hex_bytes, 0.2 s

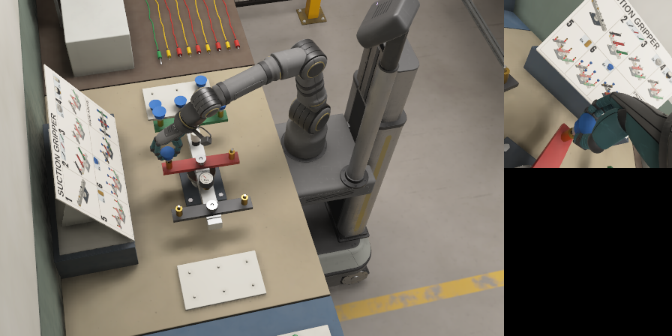R -164 1507 1078, -2 100 -1, -98 -2 -19, 23, tips 12 21 104, 20 56 105, 5 57 105. Base. Camera 2491, 4 82 57, 100 -5 0

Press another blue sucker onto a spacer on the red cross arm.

7FC800833800800800E6B80C8088058008008007FF7F27FB800800800
